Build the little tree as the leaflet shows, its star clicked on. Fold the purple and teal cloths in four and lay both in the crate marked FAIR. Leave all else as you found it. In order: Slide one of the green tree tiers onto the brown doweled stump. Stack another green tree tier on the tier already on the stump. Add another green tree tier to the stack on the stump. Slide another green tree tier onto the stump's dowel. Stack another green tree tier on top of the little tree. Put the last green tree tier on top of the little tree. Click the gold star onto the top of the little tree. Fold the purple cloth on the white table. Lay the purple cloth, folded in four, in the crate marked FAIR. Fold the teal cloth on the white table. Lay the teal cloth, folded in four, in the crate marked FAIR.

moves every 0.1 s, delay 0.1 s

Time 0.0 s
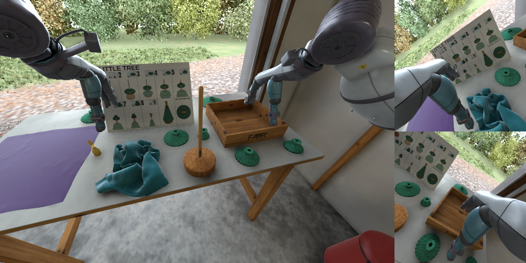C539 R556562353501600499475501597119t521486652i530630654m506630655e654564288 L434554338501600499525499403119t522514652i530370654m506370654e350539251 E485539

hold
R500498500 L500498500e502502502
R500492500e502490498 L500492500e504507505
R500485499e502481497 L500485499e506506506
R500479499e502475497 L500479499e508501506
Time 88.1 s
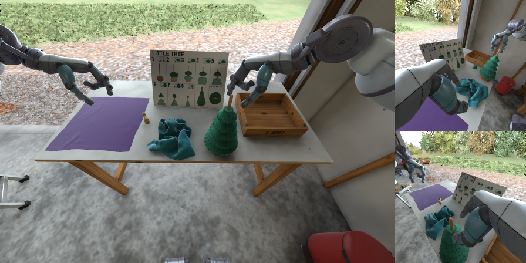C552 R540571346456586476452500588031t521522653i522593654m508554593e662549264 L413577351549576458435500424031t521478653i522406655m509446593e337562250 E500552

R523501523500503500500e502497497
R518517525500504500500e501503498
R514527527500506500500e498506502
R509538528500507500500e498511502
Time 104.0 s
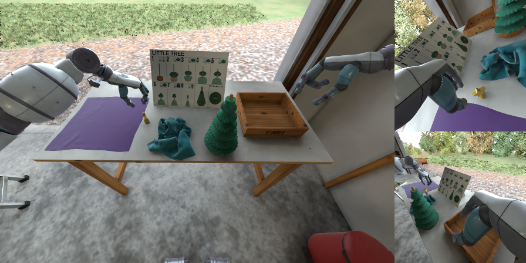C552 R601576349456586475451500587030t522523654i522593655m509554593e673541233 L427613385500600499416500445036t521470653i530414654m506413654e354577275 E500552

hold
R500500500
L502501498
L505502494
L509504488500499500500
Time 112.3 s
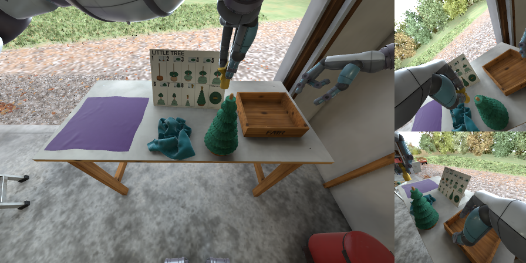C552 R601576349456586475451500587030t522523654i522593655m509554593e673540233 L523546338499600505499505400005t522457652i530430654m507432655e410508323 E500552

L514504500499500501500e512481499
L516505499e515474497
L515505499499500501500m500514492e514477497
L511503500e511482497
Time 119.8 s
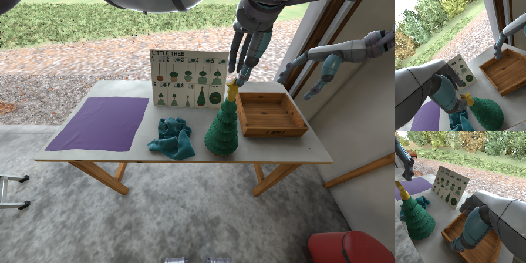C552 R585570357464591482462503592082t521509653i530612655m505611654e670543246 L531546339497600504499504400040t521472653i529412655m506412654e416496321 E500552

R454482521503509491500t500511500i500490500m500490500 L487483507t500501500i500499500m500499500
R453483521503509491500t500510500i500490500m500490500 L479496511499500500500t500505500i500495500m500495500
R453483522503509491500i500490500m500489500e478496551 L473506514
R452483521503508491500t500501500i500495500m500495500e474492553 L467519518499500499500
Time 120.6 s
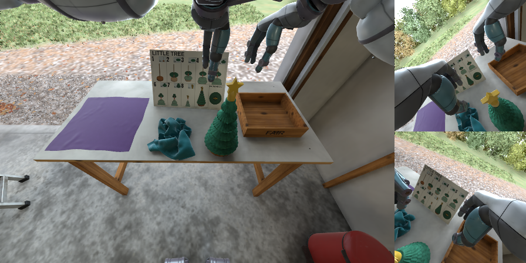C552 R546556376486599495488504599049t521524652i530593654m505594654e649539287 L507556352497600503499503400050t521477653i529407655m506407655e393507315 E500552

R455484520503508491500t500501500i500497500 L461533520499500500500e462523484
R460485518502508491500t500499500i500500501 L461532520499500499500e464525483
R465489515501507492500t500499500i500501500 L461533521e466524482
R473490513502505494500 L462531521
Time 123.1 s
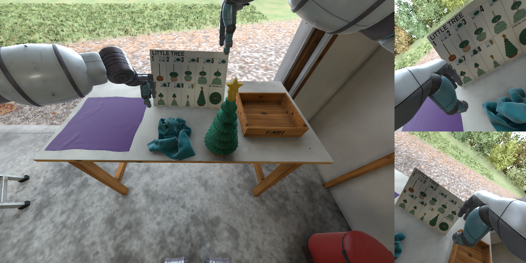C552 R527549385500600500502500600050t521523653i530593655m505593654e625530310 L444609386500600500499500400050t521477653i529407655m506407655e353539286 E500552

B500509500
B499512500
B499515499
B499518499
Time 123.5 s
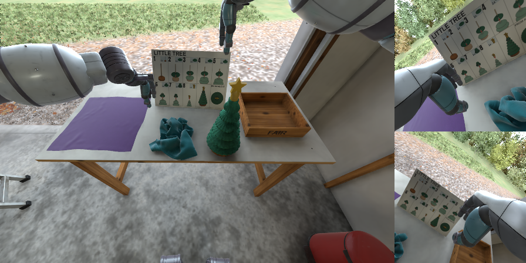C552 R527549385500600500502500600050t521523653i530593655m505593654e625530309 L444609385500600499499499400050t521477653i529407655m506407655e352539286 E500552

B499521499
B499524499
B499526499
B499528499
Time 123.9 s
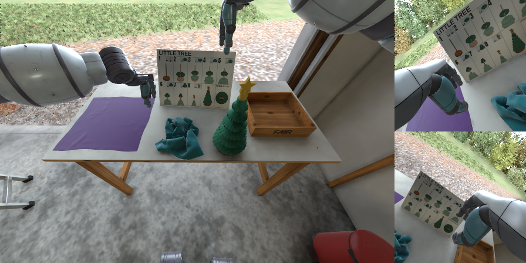C552 R527549385500600500502500600050t521523653i530593655m505593654e625530310 L444609386500600500499500400050t521477653i529407655m506407655e353539286 E500552

B499531499
B499533499
B498535499
B498537499
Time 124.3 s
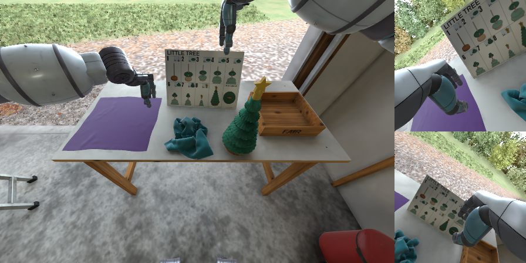C552 R527549385500600500502500600050t521523653i530593655m505593654e624530310 L444609386500600500499500400050t521477653i529407655m506407655e351539286 E500552

B498539499
B498540499
B498540499
B499541499
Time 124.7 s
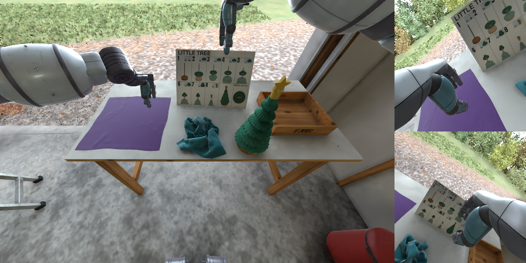C552 R527549385500600500502500600050t521523653i530593655m505593654e624530310 L444609386500600500499500400050t521477653i529407655m506407655e351539286 E500552

B499542498
B498543498
B498543498
B498543499
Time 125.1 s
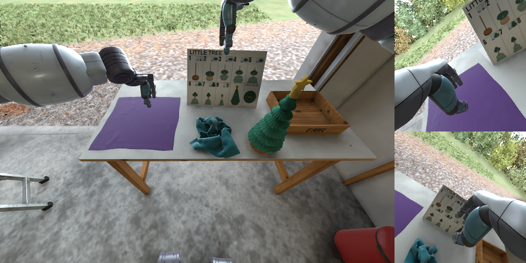C552 R527549385500600500502500600050t521523653i530593655m505593654e623530309 L444609385500600499499499400050t521477653i529407655m506407655e351539286 E500552

B498543499
B498543499
B498542499
B498540499
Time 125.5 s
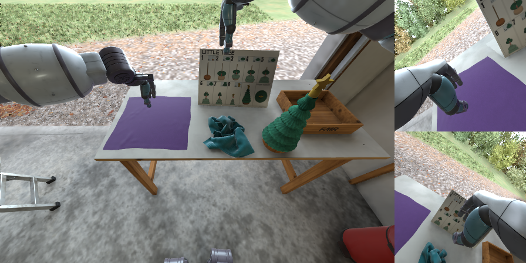C552 R527549385500600500502500600050t521523653i530593655m505593654e626530310 L444609386500600500499500400050t521477653i529407655m506407655e353539286 E500552

B498539499
B499538498
B499537498
B499534499
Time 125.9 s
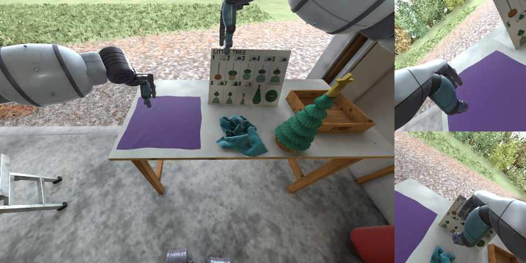C552 R527549385500600500502500600050t521523653i530593655m505593654e626530310 L444609386500600500499500400050t521477653i529407655m506407655e353539286 E500552

B498532500
B499530499
L501499500 B499528499
B499526499
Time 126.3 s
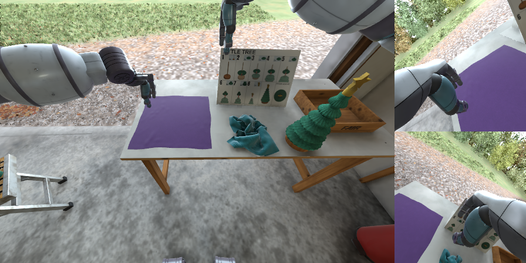C552 R527549385500600500502500600050t521523653i530593655m505593654e624530310 L444609386500600500499500400050t521477653i529407655m506407655e352539286 E500552

B499523499
B499520499
B499517500
B499515500
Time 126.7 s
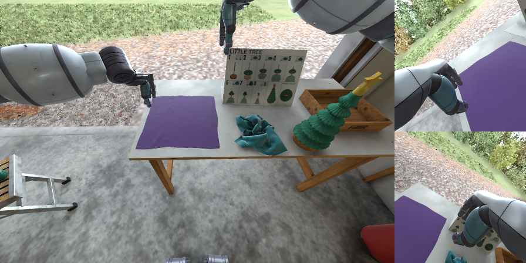C552 R527549385500600500502500600050t521523653i530593655m505593654e626530310 L444609386500600500499500400050t521477653i529407655m506407655e354539286 E500552

B500512500
B500508499
B500505500
hold
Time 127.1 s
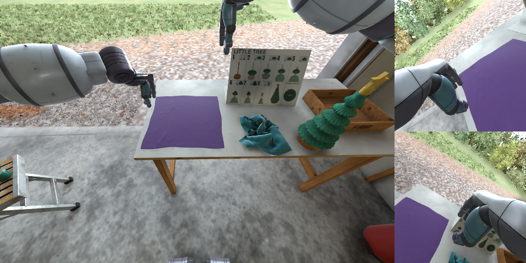C552 R527549385500600500502500600050t521523653i530593655m505593654e626530310 L444609386500600500499500400050t521477653i529407655m506407655e354539286 E500552

hold
hold
hold
hold
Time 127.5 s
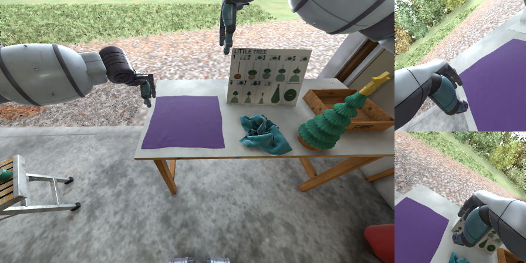C552 R527549385500600500502500600050t521523653i530593655m505593654e625530310 L444609386500600500499500400050t521477653i529407655m506407655e353539286 E500552

R500501500 L500501500
R500508500 L499506499
R500517500 L498513498
R500529500 L498519497
R499536499 L498523497
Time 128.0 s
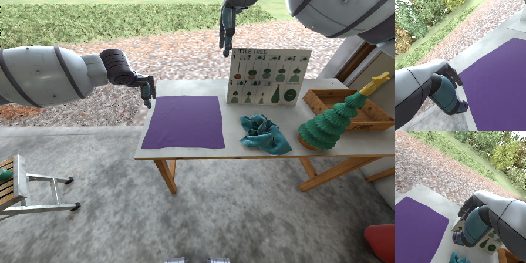C552 R527553385500600500502500600050t521523653i530593655m505593654e626533309 L443612385500600500498500400050t521477653i529407655m506407655e353541286 E500552

R499545499e507520495 L498523497
R499550499e506522495 L498522498
R499554499e505524495 L499517499
R500556498e505526494 L500513500
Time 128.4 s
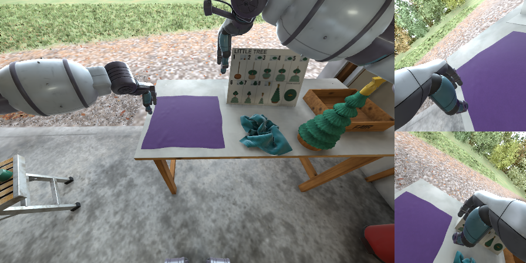C552 R527572384500600499501501600050t521523653i530593655m505593654e628542308 L443621384500600500499500400050t521477653i529407655m506407655e353545285 E500552

R500556499e506526493 L500507500
R500556499e504526494
R499555499e501527495
R499554499e502526494
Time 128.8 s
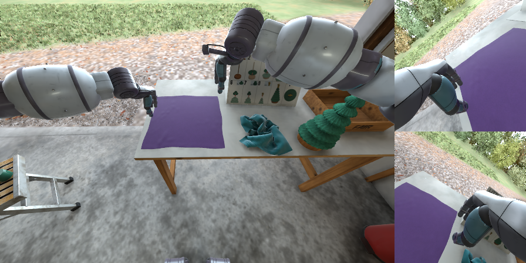C552 R527594384500600499501501600050t521523653i530593655m505593654e630553305 L443624384500600499499499400050t521477653i529407655m506407655e353545285 E500552

R499551499e500523495
R499548499e500522495
R499540499e500519495
R500533499e500515496
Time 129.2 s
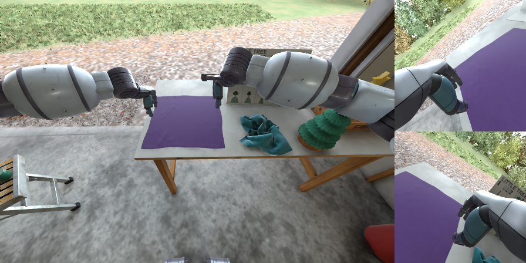C552 R527616383500600499501501600050t521523653i530593655m505593654e629562303 L443624384500600500499500400050t521477653i529407655m506407655e353545285 E500552

R500524500e500511497
R500517500e500508498
hold
R500503500
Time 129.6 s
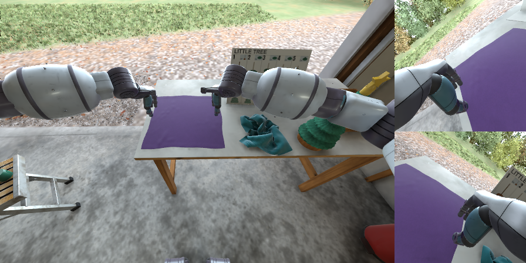C552 R527624383500600500501500600050t521523653i530593655m505593654e629565303 L443624384500600500499500400050t521477653i529407655m506407655e353545285 E500552

hold
hold
hold
R500506499 L500507499
R500514499501500500500 L501515499501500500500
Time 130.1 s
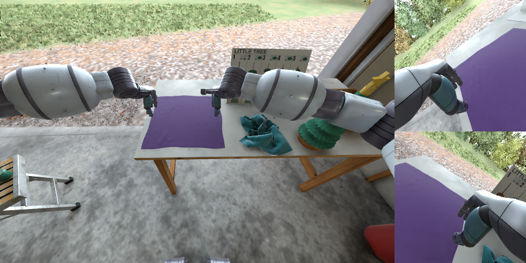C552 R527625383500600500501500600050t521523653i530593655m505593654e629565303 L443625384500600500499500400050t521477653i529407655m506407655e353546285 E500552

R500523498 L501523498e503509502
R500526499 L501527498e503509502
R500526498 L501526499e502507502
R500522499 L501522499
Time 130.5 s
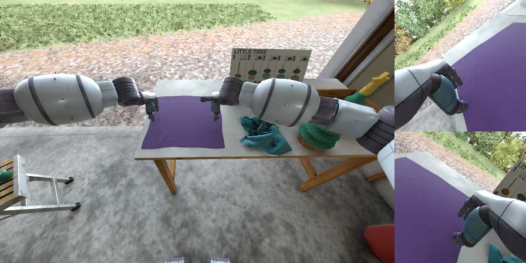C552 R527635382500600500501500600050t521523653i530593655m505593654e629570301 L443635383500600500499500400050t521477653i529407655m506407655e354549286 E500552

R500516499 L500514500
R500509500 L499510499
R500505500 L499509499
Lt501500500
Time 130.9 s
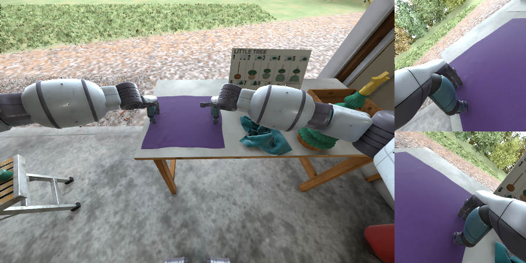C552 R527638383500600501501499600050t521523653i530594655m505593654e628573302 L443637384500600500499500400050t521477653i529407655m506407654e355551287 E500552

Rt500499501
hold
Li501500500
R500504501
R500506501
Lt501501501
R500507501
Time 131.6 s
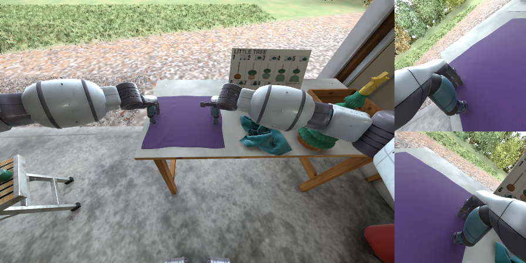C552 R527638383500600500501500600050t521523653i530593655m505593654e628572302 L443637384500600500499500400049t521477653i530407655m506407654e355551287 E500552

Lt502501501
hold
Rt501499500
Rt500501500i500498500m500499500 Lt501499500i499502500m500502500
Rt500505500i500495500m500495500 Lt501495500i499505500m500505500
Ri500495500
Ri500495500m500495500 Lt501495500i500505500m500505500
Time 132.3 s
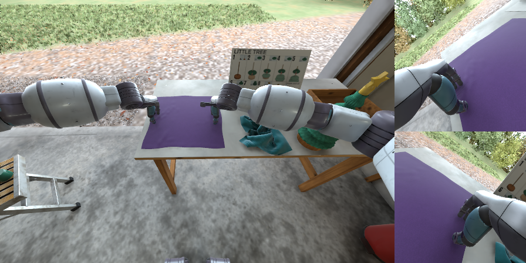C552 R527638383500600500501500600046t521524653i530590655m505590654e628573302 L443637384500600500498500400046t521476653i530409655m506410654e355551287 E500552

Rt501505500i500495500m500495500 Lt501495500i500505500m500505500
Rt501505500i500495500m500495500 Li500505500m500505500
Rt501506500i500495500m500495500 Lt501494500i500506500m500505500
Rt501507500i500495500m500495500 Li500506500m500505500
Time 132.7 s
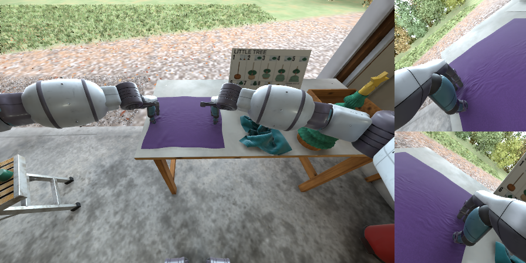C552 R527638383500600500501500600039t521525654i530584655m505584654e628572302 L443637384500600500499500400040t521475654i529414655m506416654e355551287 E500552

Ri500495500m500495500 Lt501493500i500506500m500505500
Rt501508499i500495500m500495500 Lt501492500i500507500m500505500
Rt501509499i500494500m500495500 Li500507499m500505500
Ri500494500m500495500 Lt501490499i500507499m500505500
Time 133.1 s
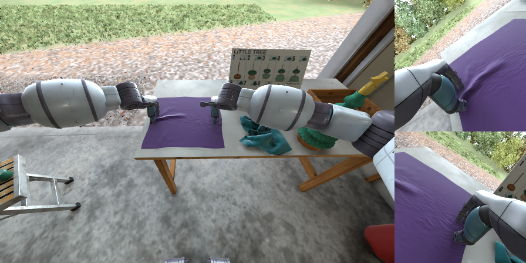C552 R527638383500600500501500600029t521527654i530577655m506577654e628573302 L443637384500600500499500400031t520474654i529422655m506423654e355551287 E500552

Rt500508500i500494500m500495500 Lt501489499i500506500m500505500
Rt500508500i500494500m500495500 Lm500505500
Rt500508500i500494500m500495500 Lt501489499i500505500m500505500
Rt500510499i500493500m500495500 Lt501489499i500506500m500505500
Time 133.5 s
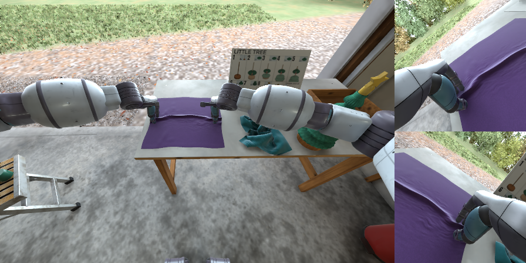C552 R526638383500600500501500600020t521531654i530570655m506571655e628573302 L443637384500600499499499400022t520471654i529428655m506429655e355550288 E500552

Rt500511499i500493500m500495500 Lt501489499i500506500m500505500
Rt500512499i500493499m500495500 Lt501489499i500506500m500505500
Rt501511499m500495500 Lt501489499i500507499m500505500
Rt501511499m500495500 Lt501490499m500505500
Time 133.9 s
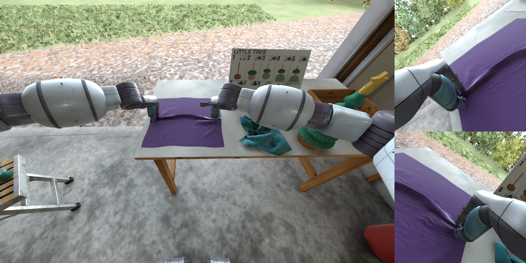C552 R526638383500600500501500600007t521536655i530562655m505565655e628573302 L443637384500600499499499400010t521465654i529435655m506435655e355550288 E500552

Rt501511499 Lt501490499
Rt500511499 Lt501490499
Rt500511499 Lt501490499
Rt500512498 Lt500490499
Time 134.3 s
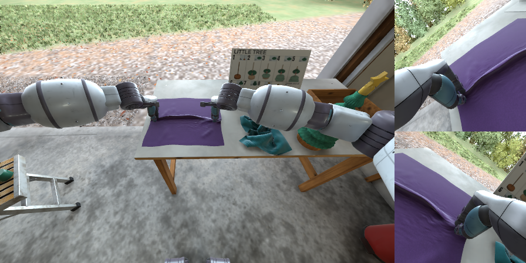C552 R526638383500600500501500600000t521543655i530561654m505562655e628573302 L443637384500600500499500400000t521459654i529438655m506439655e355551288 E500552

Rt500512498 Lt500490499
R501508502t501514496i500495498m501496498 Lt501488497i500505498m500503498
Rt503526490i499486494m501492496 Lt503476491i499515494m501508496
Rt504538484i498478490m501488494 Lt504464484i499524489m501512493
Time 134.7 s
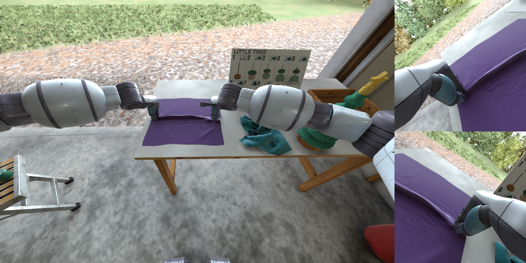C552 R526638383500600500501500600000t521546655i530559654m506560655e628573302 L443637384500600500499500400000t521456654i529437655m506438655e355551287 E500552

Rt505541481i498478489m501488493 Lt505460483i499526488m501513493
hold
R501506502t507537483i498481490m502493496 L499508502
R501500502e502496500 L499503502m503508495
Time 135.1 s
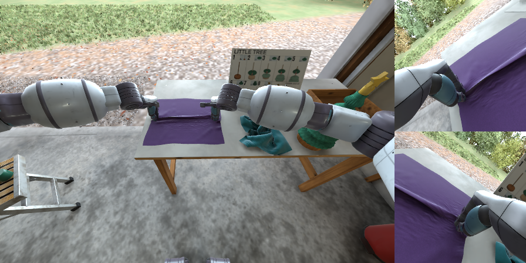C552 R526638383500600501501499600000t519550653i530558653m505556652e628573302 L443637384500600500499500400000t521456654i529438655m504443653e355551287 E500552

R501493502e502493501 L499496502
R501482502m501492495e502490502 L499485501
R500474500e503488502 L500475500
R500474499e502488502 L500474499
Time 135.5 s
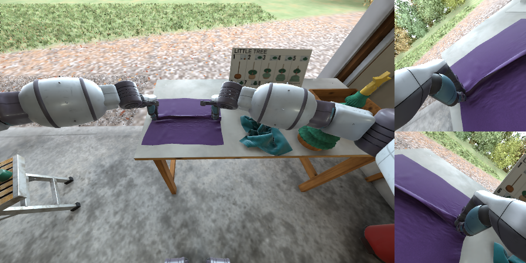C552 R527633382500600500501500600000t519551653i530559654m506557653e629569301 L443633383500600500499500400000t523456654i530438655m508441654e354548285 E500552

R500481498e501491502 L500480499
R500491500 L500491500
R500499501500500500500t502501500i500505501m500507501
hold
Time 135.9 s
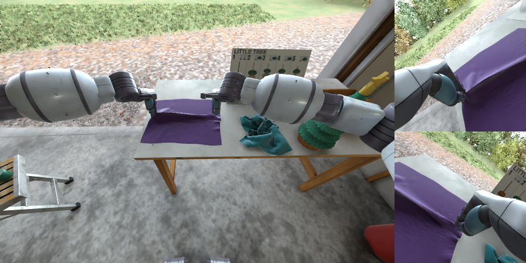C552 R527627382500600501501499600000t519551653i530560654m506559653e630567302 L443626383500600500499500400000t523456654i530438655m508441654e353546285 E500552

hold
Rt502509497i499496498m500499500
Rm500498499
Rt502505498i500498499m500499500
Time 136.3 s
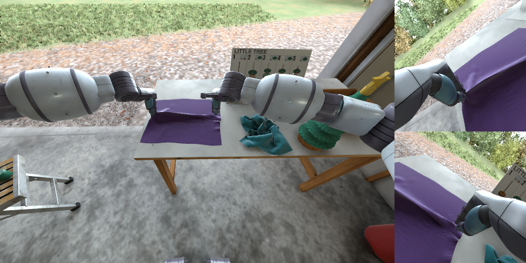C552 R527627382500600501501499600000t519551653i530564654m506563654e630567302 L443626383500600500499500400000t523456654i530438655m508441654e353546285 E500552

Rt502501499i501500500m500501500
Rt502502499m500500501
Rt502503499i500499500m500499500
R500501499t501502500i499500500m500501500 L500502500
R499505499t501494501i500507501m500508501 L500508500
R498510499t501482501i501519501m500522503 L500515500
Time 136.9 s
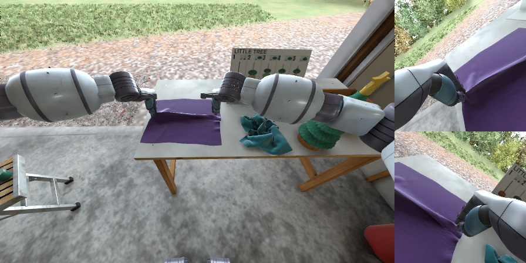C552 R527628382500600501501499600001t520548653i530568655m506569655e630567302 L443628383500600501499501400000t523456654i530438655m508441654e353547285 E500552

R498515500499500500500t501477500i500521500m500523500 L500519500
R499518500t500482499i499518499m500514498 L500517500
R499517500i499509499m500507498 L500510500
R500515499t501497500 L500505500
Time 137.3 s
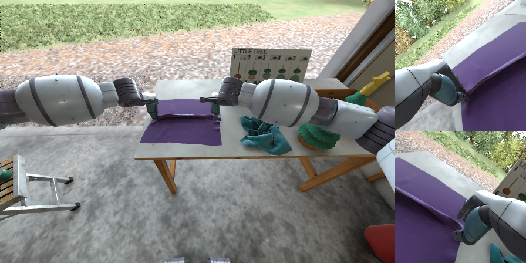C552 R526635382500600500501500600042t521527653i530589655m506589654e628570301 L443633383500600500499500400000t523456654i530438655m508441654e354549286 E500552

R500511500
R500508500e500500500
hold
hold
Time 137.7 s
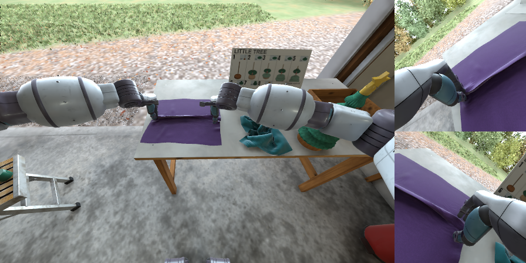C552 R526637382500600500501500600043t521526653i530590654m506590654e628571302 L443634383500600500499500400000t523456654i530438655m508441654e354550286 E500552

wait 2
Rt500503500i500498500m500498500
Rt500506500i500495500m500496500
Rm500496500
Rt500504500i500495500m500496500
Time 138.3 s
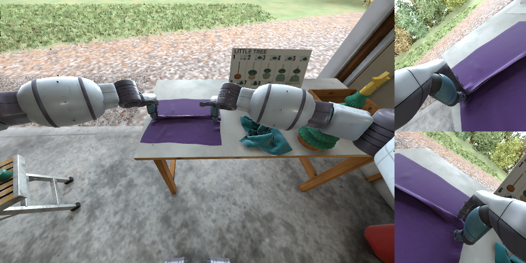C552 R526637382500600500501500600033t522532653i530585654m506586654e628571301 L443634383500600500499500400000t523456654i530438655m508441654e354550286 E500552

Rt500504500i500495500m500496500
Ri500495500m500496500
Rt500504500i500495500m500496500
Rt500504500i500495500m500496500
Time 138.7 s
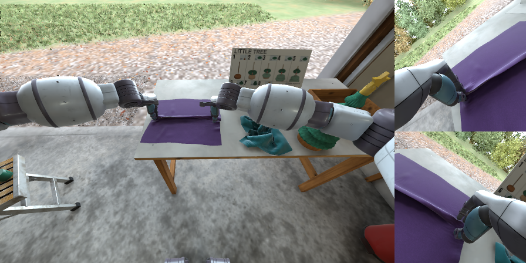C552 R526637382500600500501500600025t522535653i530579655m506581654e628571301 L443634383500600500499500400000t523456654i530438655m508441654e354550286 E500552

Rt500504500i500495500m500496500
Rt500504500i500495500m500496500
Rt500504500i500495500m500496500
Rt499504500i500495500m500496500
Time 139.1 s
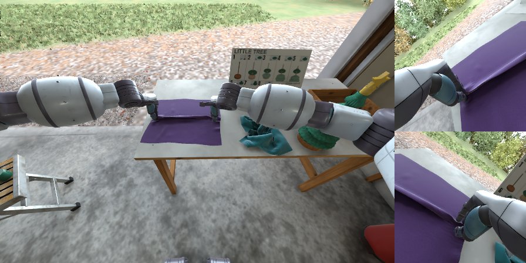C552 R526637382500600500501500600014t522540653i530573655m506576654e628571301 L443634383500600500499500400000t523456654i530438655m508441654e354550286 E500552

Rt499504500i500495500m500495500
Rt500504500i500494500m500495500
Rt500504500i500494500m500495500
Rt500505500i500494500m500495500
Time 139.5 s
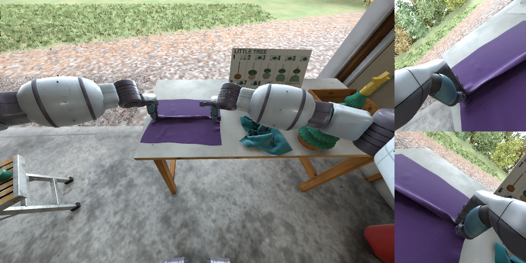C552 R526637382500600500501500600003t521545653i530566655m506570654e628571301 L443634383500600500499500400000t523456654i530438655m508441654e354550286 E500552

Rt500505500i500494499m500495500
Rt500505500m500495500
R500499500t500506500m500495500
R500497500t500507499m500495500
